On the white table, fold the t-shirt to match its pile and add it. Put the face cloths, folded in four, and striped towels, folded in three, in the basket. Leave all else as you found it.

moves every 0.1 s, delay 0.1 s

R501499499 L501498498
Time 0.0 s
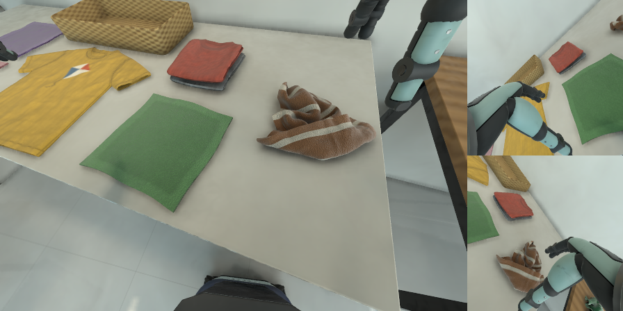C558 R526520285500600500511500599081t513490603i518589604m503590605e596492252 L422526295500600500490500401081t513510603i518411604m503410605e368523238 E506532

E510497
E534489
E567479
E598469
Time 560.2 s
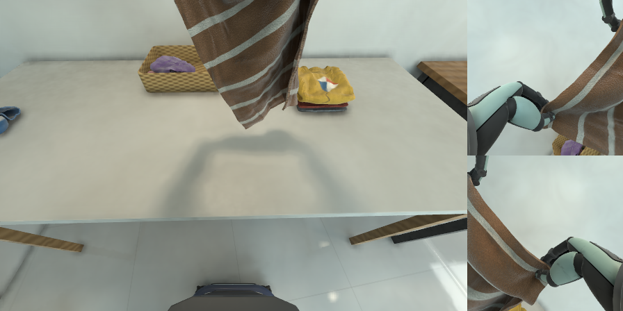C554 R527497335494585552490448585000t512534604i518545605m504546605e593513279 L475497336509585551485552416000t515463603i518452605m504455603e407512280 E500534

hold
hold
hold
hold
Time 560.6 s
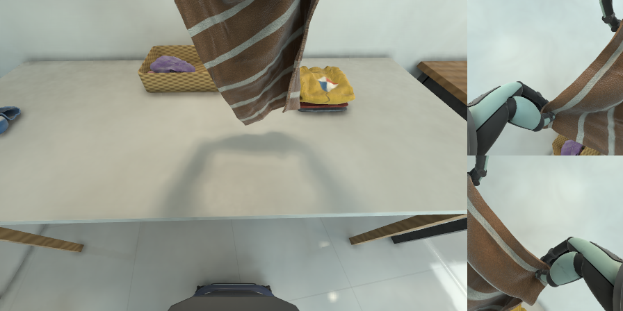C554 R527497335494585552490448585000t512534604i518545605m504546605e593513279 L475497336509585551485552416000t515463603i518452605m504455603e407512280 E500534

hold
hold
hold
hold
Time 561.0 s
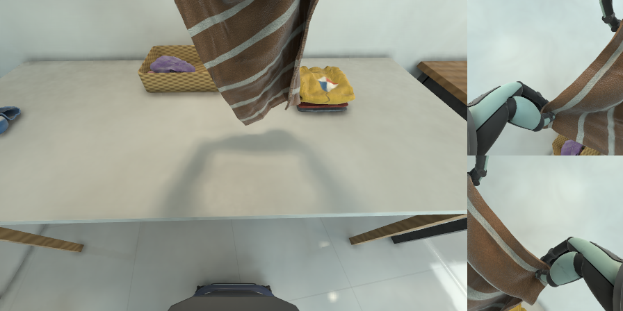C554 R527497335494585552490448585000t512534604i518545605m504546605e593513279 L475497336509585551485552416000t515463603i518452605m504455603e407512280 E500534

hold
hold
hold
hold
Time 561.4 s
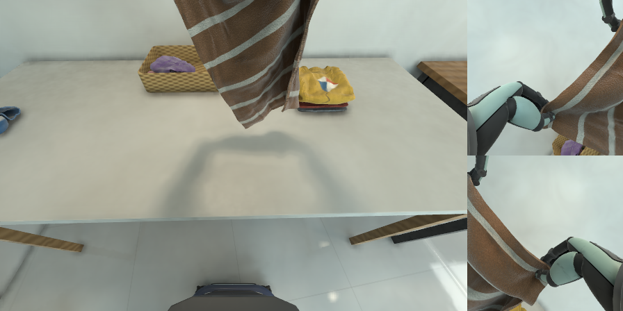C554 R527497335494585552490448585000t512534604i518545605m504546605e593513279 L475497336509585551485552416000t515463603i518452605m504455603e407512280 E500534

hold
hold
hold
hold
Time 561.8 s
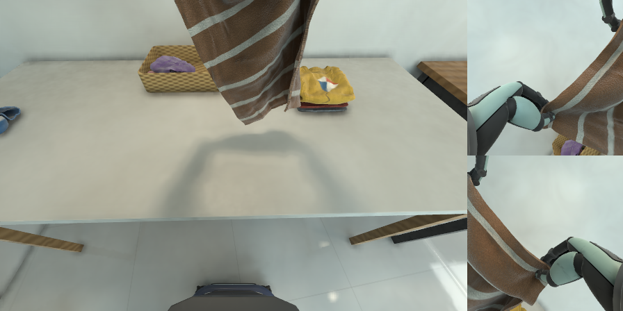C554 R527497335494585552490448585000t512534604i518545605m504546605e593513279 L475497336509585551485552416000t515463603i518452605m504455603e407512280 E500534

hold
hold
hold
hold
